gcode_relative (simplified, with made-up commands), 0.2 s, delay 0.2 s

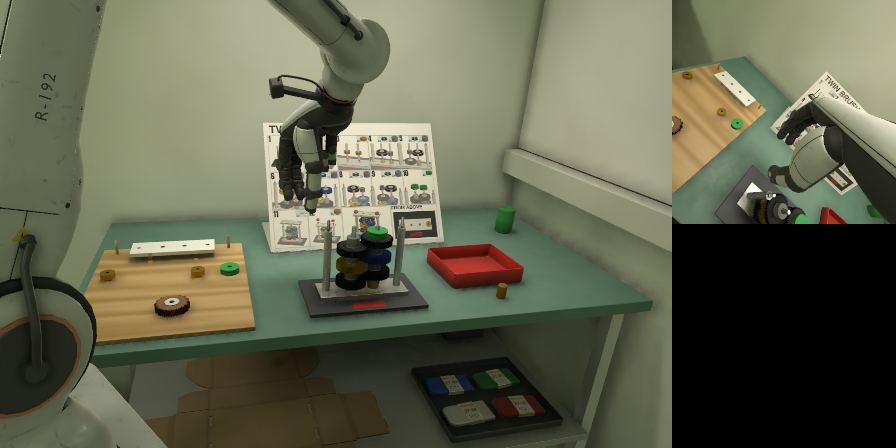R 589 223 186, 0 -1 -100, 35 94 -1, 54, tips 21 29 177, 34 104 178, 9 104 178, -14 57 94, -30 55 85. Base. Camera 8 -399 459, 69 63 -36, 69 -72 5

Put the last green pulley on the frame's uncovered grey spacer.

G91 G1 X-20.7 Y33.4 Z-20.8 A-0.1 B0.0 C3.6 S53.6
